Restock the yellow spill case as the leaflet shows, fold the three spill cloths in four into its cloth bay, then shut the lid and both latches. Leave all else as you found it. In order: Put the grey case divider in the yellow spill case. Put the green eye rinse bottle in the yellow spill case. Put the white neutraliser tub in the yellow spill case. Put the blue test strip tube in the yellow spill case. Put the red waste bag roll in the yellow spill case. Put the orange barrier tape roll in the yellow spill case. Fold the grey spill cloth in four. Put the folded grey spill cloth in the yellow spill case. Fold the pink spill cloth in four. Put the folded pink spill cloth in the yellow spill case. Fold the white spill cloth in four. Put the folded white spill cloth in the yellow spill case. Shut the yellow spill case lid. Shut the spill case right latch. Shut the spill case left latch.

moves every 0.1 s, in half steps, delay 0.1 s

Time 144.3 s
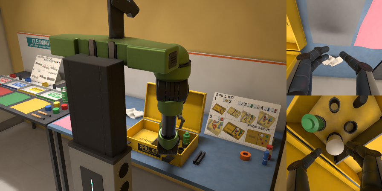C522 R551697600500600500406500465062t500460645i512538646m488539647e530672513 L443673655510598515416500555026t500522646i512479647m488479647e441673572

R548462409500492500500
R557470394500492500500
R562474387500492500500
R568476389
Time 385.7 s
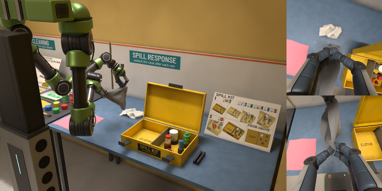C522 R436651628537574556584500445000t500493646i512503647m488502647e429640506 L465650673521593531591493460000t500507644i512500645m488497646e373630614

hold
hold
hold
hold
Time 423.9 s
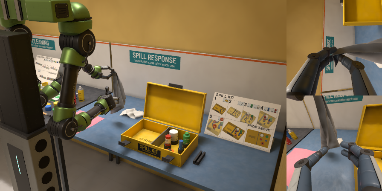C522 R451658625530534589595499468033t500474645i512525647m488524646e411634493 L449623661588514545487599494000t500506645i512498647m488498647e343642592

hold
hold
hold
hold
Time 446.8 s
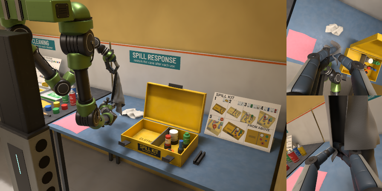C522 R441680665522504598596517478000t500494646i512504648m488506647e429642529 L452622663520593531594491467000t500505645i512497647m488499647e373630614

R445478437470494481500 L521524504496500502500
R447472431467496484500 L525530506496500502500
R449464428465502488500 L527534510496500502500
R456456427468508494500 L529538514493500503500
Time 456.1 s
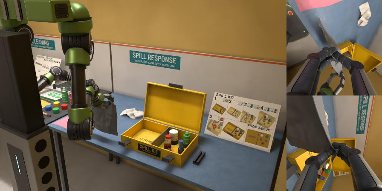C522 R449655608550540576522408534000t500496645i512503648m488506647e432634488 L403654639553585499570458558000t500504645i512497648m488499647e319636558

hold
hold
hold
hold
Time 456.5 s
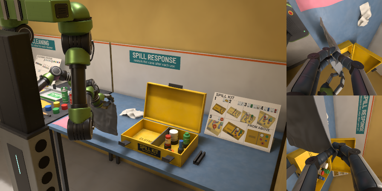C522 R450655608551540576522408534000t500496645i512503648m488506647e432634488 L403654639553585499570458558000t500504645i512497648m488499647e319636558

hold
L500500500
hold
hold
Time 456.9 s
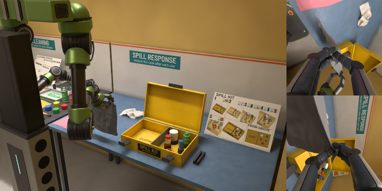C522 R449655608551540576522408534000t500496645i512503648m488506647e432634488 L403654639553585499570458558000t500504645i512497648m488499647e319636558

hold
hold
hold
hold
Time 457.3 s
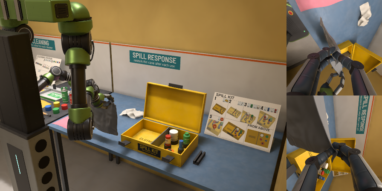C522 R449655608551540576522408534000t500496645i512503648m488506647e432634488 L403655639553585499570458558000t500504645i512497648m488499647e319636558

hold
hold
hold
hold
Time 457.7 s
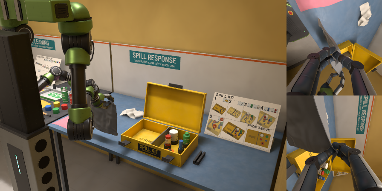C522 R449655608551540576522408534000t500496645i512503648m488506647e432634488 L404655639553585499570458558000t500504645i512497648m488499647e319636558

hold
hold
hold
hold
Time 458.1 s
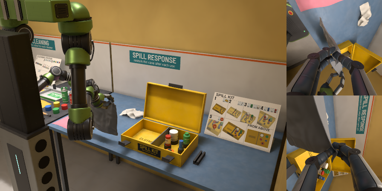C522 R449655608551540576522408534000t500496645i512503648m488506647e432634488 L403655639553585499570458558000t500504645i512497648m488499647e319636558

hold
hold
hold
hold
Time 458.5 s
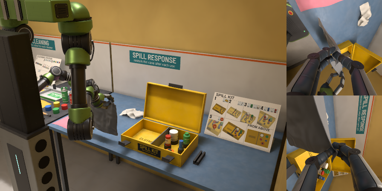C522 R449655608551540576522408534000t500496645i512503648m488506647e432634488 L403655639553585499570458558000t500504645i512497648m488499647e319636558

R501504503 L503504502
R505510508499500502500 L505510508498500499500
R511520516 L511520516497500501500
R517528525495500504500 L515530526494498501500
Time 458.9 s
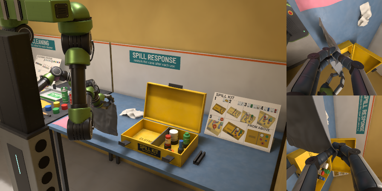C522 R450656609550541576522409534000t500496645i512503648m488506647e431634489 L404656640553585498570458558000t500504645i512497648m488499647e320637559

R522538533493500503500 L521540534493498503500
R527544540492500505500 L525546539493498503500
R529548544491500506500 L527550543493498503500
R531550545491500506500 L528550546493498503500
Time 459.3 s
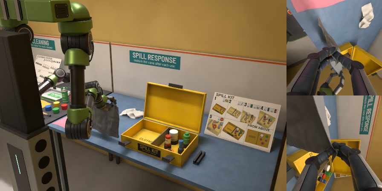C522 R454662615549544575524410537000t500496645i512503648m488506647e428637495 L408662646552586495570461560000t500504645i512497648m488499647e323639565

R531550545491500506500 L529550547493496503500
R531550545490500505500 L529550547493496503500
R531548545490500505500 L531550545493496503500
R531548545489500507500 L531550545493498503500
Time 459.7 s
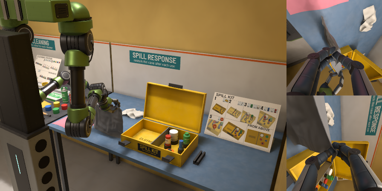C522 R459670622548550572527413542000t500496645i512503648m488506647e426640505 L412670653550586493570465563000t500504645i512497648m488499647e328641573

R531548545490500508500 L529550547493498503500
R532548546490500508500 L529550547493498503500
R532548546491500506500 L531548548493498503500
R531546548490500505500 L531546548
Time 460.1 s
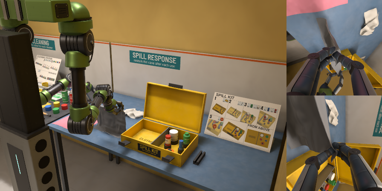C522 R464678630546555569531417546000t500496645i512503648m488506647e426641515 L417679661549587490570468564000t500504645i512497648m488499647e333642581

R531544548490500505500 L531546548496500502500
R533544549489500507500 L531546548498500503500
R533544549490500508500 L531546548498500503500
R533542549490500508500 L531544548
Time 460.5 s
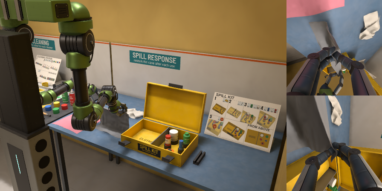C522 R469686638544561566533421551000t500496645i512503648m488506647e429642526 L422686668548587488570471565000t500504645i512497648m488499647e338642590

R531540545491500506500 L529540544497502501500
R528534539491500506500 L527534540
R520526529492500505500 L520526532
R513518520 L513518520499500502500
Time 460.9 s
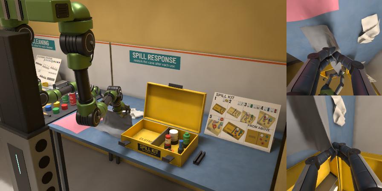C522 R473692644542565563536424554000t500496645i512503648m488506647e431642536 L427692675547587486571472565000t500504645i512497648m488499647e343641598

R508510510 L507510511
hold
hold
hold
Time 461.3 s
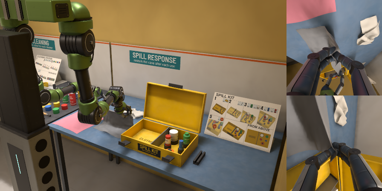C522 R474693646541566563536425555000t500496645i512503648m488506647e432641538 L428693677546587486571473565000t500504645i512497648m488499647e344641600

hold
R498504499 L498504499501500498500
R498508496 L499510497503498499500
R494518491 L496520495504498498500
R491526485 L494528491507496497500
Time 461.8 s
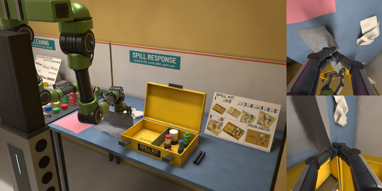C522 R474694646541566563536425555000t500496645i512503648m488506647e432641538 L428694677547587487571472565000t500504645i512497648m488499647e344641599

R485534479 L489536484509494494500
R482538472 L485540479510494492500
R478538467 L482540472511492493500
R477538462 L479540470511492493500
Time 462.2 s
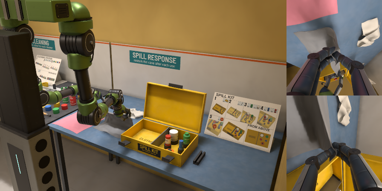C522 R472699643541566563536425555000t500496645i512503648m488506647e431642534 L426700675550586492568467565000t500504645i512497648m488499647e341642595

R475538461 L478540467513492491500
R473540460 L478540467513492491500
R473540460 L477540465514492492500
R473540460 L476540463514492492500
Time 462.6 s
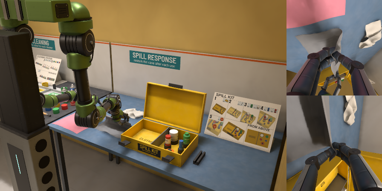C522 R468705637541566563536425555000t500496645i512503648m488506647e429642529 L423706670553585499564460566000t500504645i512497648m488499647e337642588

R475540461503500499500 L476540463516492493500
R475540461 L476542463516492493500
R477542462 L477540465515492495500
R476542463503500499500 L476542466515492495500
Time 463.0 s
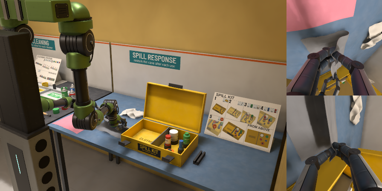C522 R465712631542565563536424555000t500496645i512503648m488506647e428642523 L420713665556582508560453565000t500504645i512497648m488499647e333642582

R478542467 L479540470514492497500
R479538473502500497500 L481536474513492499500
R485530479 L484530480510494499500
R489520484 L488522485507496500500
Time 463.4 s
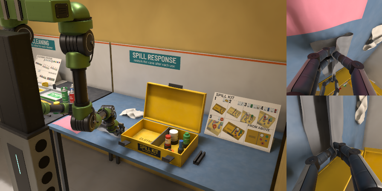C522 R461718627542564564535424554000t500496645i512503648m488506647e427642520 L417719661557580516556447564000t500504645i512497647m488499647e331642579

R494512491
hold
hold
hold
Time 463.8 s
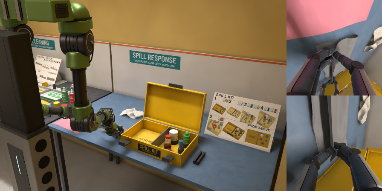C522 R460721625543564564535423554000t500496645i512503648m488506647e427642519 L416721660557580519555446563000t500504645i512497647m488499647e330642579

hold
Rm500483491 Lt500481489i500518490m500517491
R499498497t500514492i500488493m500489494 Lt500488493i500511493m500509494
Rt500498498i500503497m500501498 Lt500503498i500497497m500495498
Rt500487500i500513499m500510500 Lt500513501i500487499m500485500
Rt500485501i500514499m500511500 Lt500515502i500486500m500483501
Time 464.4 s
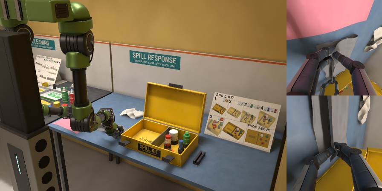C522 R460721625543564564535423554000t500493644i512507647m488508646e427642519 L416721660557580519556446563000t500507643i512494646m488495645e330642579

Rt500485501i500513499m500511500 Lt500516503i500486501m500484501
Rt500494500i500506500m500505500 L499498497t500506501i500494500m500493500
Rt500499500i500502500 Lt500501500i500498500m500499500
Li500501500
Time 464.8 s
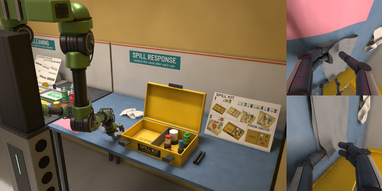C522 R460721625543564564535423554021t500480645i512518646m488518646e427642519 L416721660557580519555446563021t500520646i512482646m488481646e330642579

Ri500499500
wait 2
R497496493 L495496497
R493496489 L490492494
R486492477502500501500 L480484487
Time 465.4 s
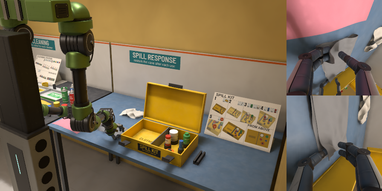C522 R460720625543564564535423554019t500481645i512517646m488518646e427642519 L416721660557580519556446563019t500519645i512483646m488483647e330642578

R479488466 L471476479500502500500
R474482455501502503500 L462470474502504504500
R472474454500504504500 L462462471503508507500
R474468455499506509500 L464456470506514513500
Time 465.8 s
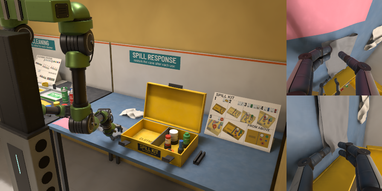C522 R457718619542564564536424553019t500481645i512517646m488518646e426641512 L411717656556581519557446562019t500519645i512483646m488483647e326641572

R477460462501508513500 L470454469507518519500
R481456469501512517500 L476452471509522523500
R484454476500514519500 L480454471510526525500
R486456484499518521500 L487458475510528525500
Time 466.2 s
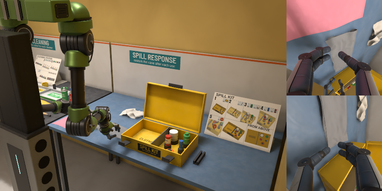C522 R454712614541568562545427551019t500481645i512517646m488518646e425640506 L407709652549585517569450552019t500519645i512483646m488483647e323639566

R490458489499520523500 L495462478510530525500
R494460498498524525500 L502468482511532524500
R498462503497526527500 L508472484509532523500
R499462509498528529500 L511474486509534523500
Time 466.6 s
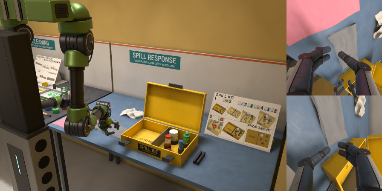C522 R452706613539573556560434545019t500481645i512517646m488518646e425640506 L406704649540590514582457537019t500519645i512483646m488483647e322639566

R501464510498528529500 L514476485509534523500
R501464510498528529500 L516474486509534523500
R502466508496528528500 L516476486511534521500
R502466508497526527500 L515476488509530520500
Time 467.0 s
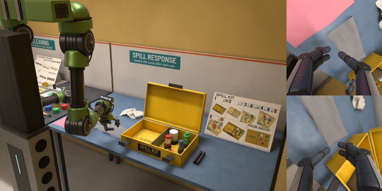C522 R452700614535580550575445536019t500481645i512517646m488518646e424641510 L409701647532594513592466519019t500519645i512483646m488483647e322639569

R500470507498522525500 L513480487508528517500
R500478504500518519500 L509482489506522513500
R500484504499512513500 L508488491504516509500
R499490502 L503492495
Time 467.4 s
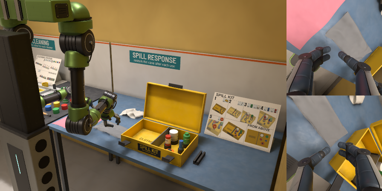C522 R453697615530584545585455528019t500481645i512517646m488518646e424641513 L410698645526596513596474506019t500519645i512483646m488483647e323640572

R500494500500504504500 L500496496501504503500
hold
L499498497
hold
